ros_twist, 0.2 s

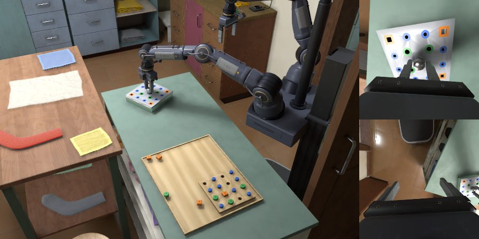R 446 -1 309, 0 0 -100, 0 100 0, 110. L 663 397 74, 0 0 -100, -99 13 0, 37. Base. Camera -536 1451 1157, 52 -57 -64, -74 -67 -1

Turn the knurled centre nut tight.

right_twist: {linear: {x: 0.000, y: 0.000, z: 0.000}, angular: {x: 0.00, y: 0.00, z: 0.00}}
right_gripper: {position: 0.110}
left_twist: {linear: {x: -0.001, y: 0.003, z: -0.002}, angular: {x: 0.00, y: 0.01, z: 2.10}}
left_gripper: {position: 0.037}
cmd_vel: {linear: {x: 0.000, y: 0.000}, angular: {z: 0.00}}
